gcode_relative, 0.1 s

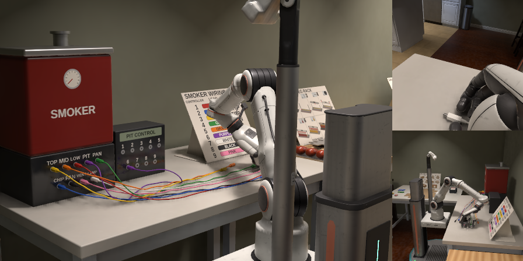R 444 -414 1, -1 -46 -89, -100 0 1, 10, tips 24 44 155, 25 89 157, 8 61 105, -14 57 93, -30 55 85. Base. Camera -844 1197 522, 71 -68 -18, -69 -72 0

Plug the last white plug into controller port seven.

G91 G1 X-0.4 Y0.5 Z-1.4 A0.0 B0.0 C0.0 S9.3
